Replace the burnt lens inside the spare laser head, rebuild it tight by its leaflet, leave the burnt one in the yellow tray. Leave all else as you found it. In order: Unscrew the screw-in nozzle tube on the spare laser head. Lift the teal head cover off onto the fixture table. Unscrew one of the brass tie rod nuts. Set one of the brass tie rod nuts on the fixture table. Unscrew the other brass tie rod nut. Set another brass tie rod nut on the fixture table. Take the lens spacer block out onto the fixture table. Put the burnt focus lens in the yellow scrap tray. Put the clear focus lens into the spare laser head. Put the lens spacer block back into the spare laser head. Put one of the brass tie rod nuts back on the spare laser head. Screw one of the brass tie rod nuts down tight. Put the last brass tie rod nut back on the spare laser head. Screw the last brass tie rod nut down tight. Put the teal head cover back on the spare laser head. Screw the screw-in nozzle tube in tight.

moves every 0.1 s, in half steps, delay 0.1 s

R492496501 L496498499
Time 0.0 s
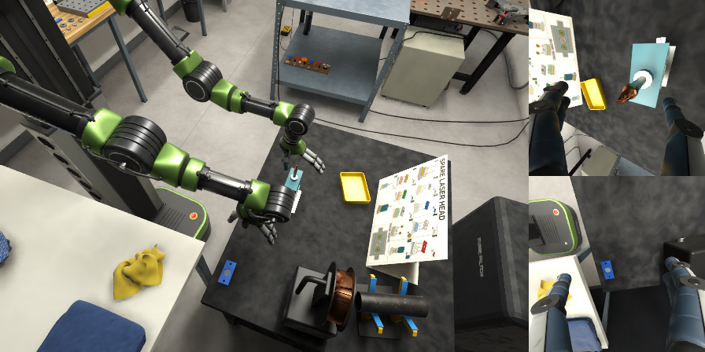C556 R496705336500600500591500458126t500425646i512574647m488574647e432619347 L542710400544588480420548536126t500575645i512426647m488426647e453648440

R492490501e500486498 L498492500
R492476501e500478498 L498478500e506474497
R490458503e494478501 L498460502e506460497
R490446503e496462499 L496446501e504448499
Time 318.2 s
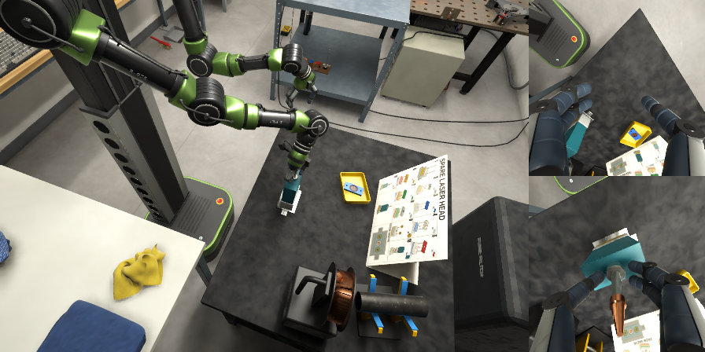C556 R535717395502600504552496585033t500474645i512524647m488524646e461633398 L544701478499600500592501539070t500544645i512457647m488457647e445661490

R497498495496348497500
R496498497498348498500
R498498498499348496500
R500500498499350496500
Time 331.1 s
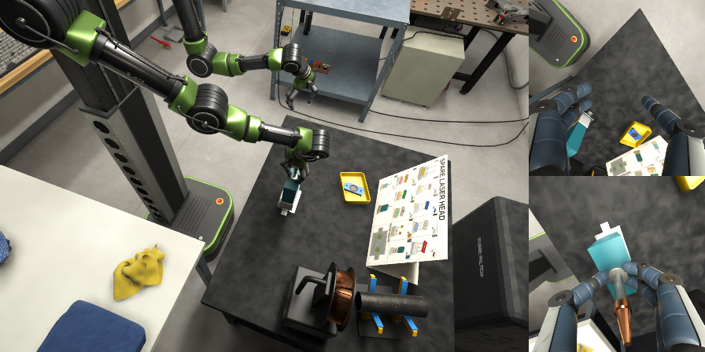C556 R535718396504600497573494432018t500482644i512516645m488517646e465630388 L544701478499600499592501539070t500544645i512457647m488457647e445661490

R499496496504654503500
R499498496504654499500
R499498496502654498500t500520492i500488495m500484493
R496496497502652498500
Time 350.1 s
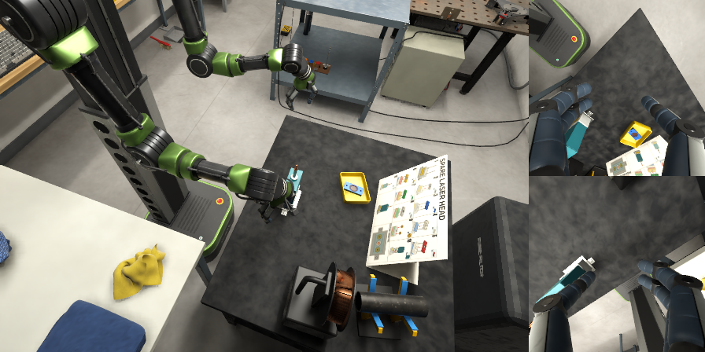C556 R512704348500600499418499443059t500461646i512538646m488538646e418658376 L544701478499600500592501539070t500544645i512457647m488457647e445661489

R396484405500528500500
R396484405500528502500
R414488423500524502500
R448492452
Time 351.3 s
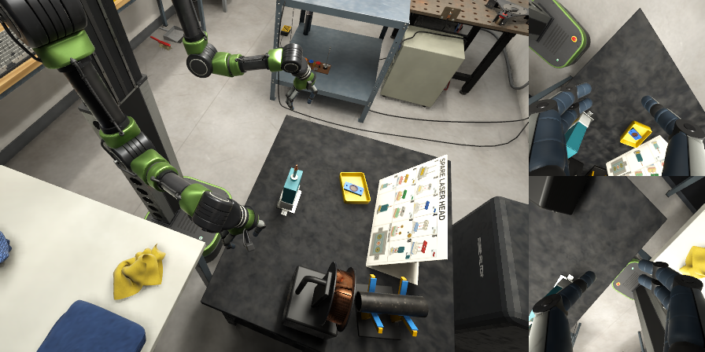C556 R490701327499600499407499462059t500461646i512538646m488538646e409660376 L544701478499600500592501539070t500544645i512457647m488457647e445661489

hold
hold
hold
hold
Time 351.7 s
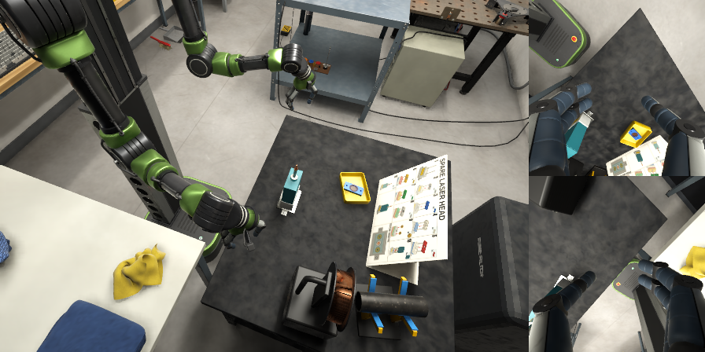C556 R490701327499600499407499462059t500461646i512538646m488538646e409660376 L544701478499600500592501539070t500544645i512457647m488457647e445661489

done
